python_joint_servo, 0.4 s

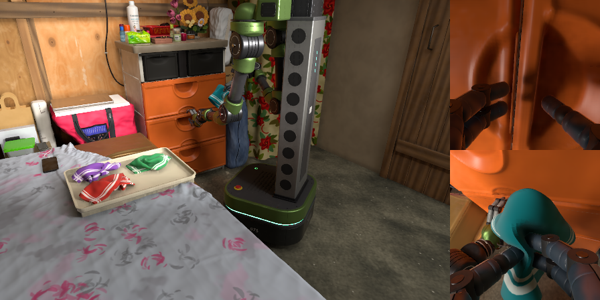R joints 37 -14 138 75 -101 77, 442 -264 707, 71 19 -68, -4 -95 -31, 2, tips 0 -9 143, 12 8 148, -12 11 146. L joints -34 16 63 -6 -30 8, 665 -156 530, 87 -50 0, 0 0 -100, 34, tips 0 26 145, 12 -24 147, -12 -25 147. Torso joints 309. Base. Camera -500 1521 1192, 43 -80 -41, -88 -47 0
right.servo_j([0.654, -0.244, 2.404, 1.305, -1.756, 1.350])
right.gripper.move(0.002)
right.move_thumb(0.000, -0.009, 0.143)
right.move_index(0.012, 0.008, 0.148)
right.move_middle(-0.012, 0.011, 0.146)
left.servo_j([-0.595, 0.287, 1.097, -0.106, -0.516, 0.139])
left.gripper.move(0.034)
left.move_thumb(0.000, 0.026, 0.145)
left.move_index(0.012, -0.024, 0.147)
left.move_middle(-0.012, -0.025, 0.147)
torso.move(0.309)
base.move(0.000, 0.000, 0.000)

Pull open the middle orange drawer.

right.servo_j([0.654, -0.245, 2.405, 1.305, -1.754, 1.351])
right.gripper.move(0.000)
right.move_thumb(0.000, 0.014, 0.129)
right.move_index(0.012, -0.016, 0.135)
right.move_middle(-0.012, -0.009, 0.136)
left.servo_j([-0.594, 0.311, 1.062, -0.107, -0.504, 0.139])
left.move_thumb(0.000, 0.026, 0.146)
left.move_index(0.012, -0.025, 0.147)
